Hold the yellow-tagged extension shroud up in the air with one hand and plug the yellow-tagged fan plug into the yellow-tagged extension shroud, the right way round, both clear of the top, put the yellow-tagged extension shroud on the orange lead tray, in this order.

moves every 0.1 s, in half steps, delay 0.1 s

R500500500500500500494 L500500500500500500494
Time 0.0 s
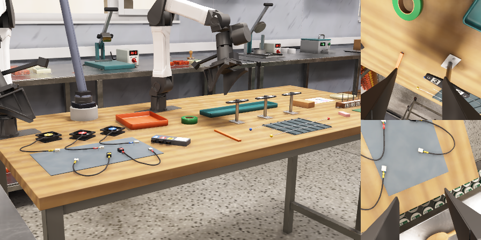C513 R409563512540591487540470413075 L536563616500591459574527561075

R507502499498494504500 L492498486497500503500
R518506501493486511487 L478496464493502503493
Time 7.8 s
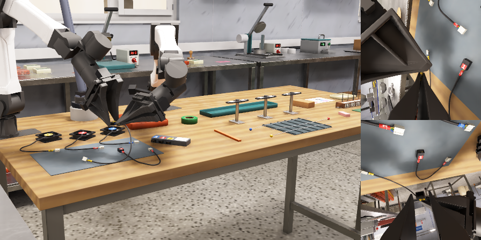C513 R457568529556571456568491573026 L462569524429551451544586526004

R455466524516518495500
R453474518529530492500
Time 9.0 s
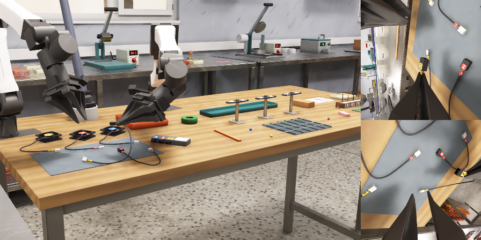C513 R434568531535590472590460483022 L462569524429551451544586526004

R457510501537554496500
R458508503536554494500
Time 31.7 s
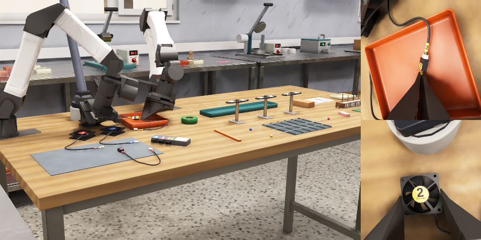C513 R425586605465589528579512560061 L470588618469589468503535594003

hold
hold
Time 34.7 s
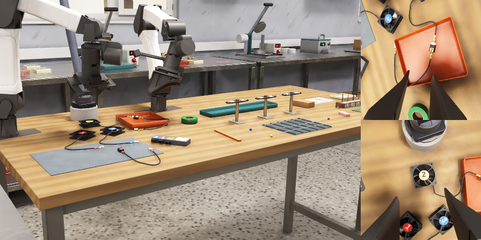C513 R425562596488594533584492553075 L476565620468590469503534594037

hold
hold
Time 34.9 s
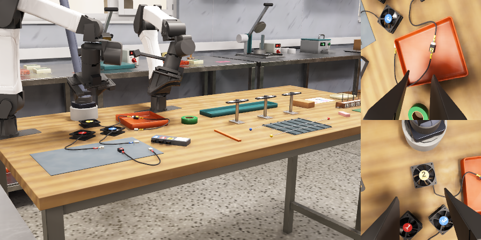C513 R425562596488594533584492553075 L476565620468590469503534594037

L500494497
hold
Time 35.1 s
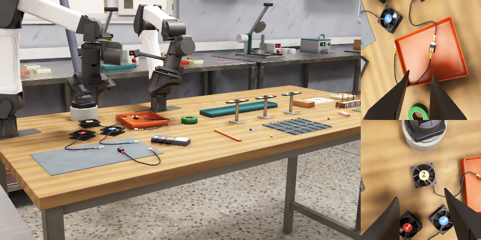C513 R425562596488594533584492553075 L476565620468590468503534594037

hold
hold
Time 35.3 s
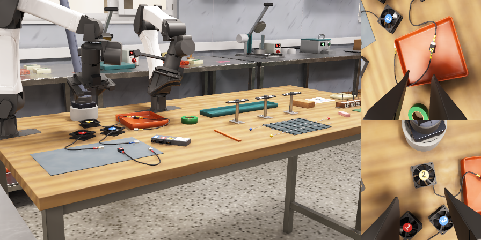C513 R425562596488594533584492553075 L476565620468590468503534594037

done
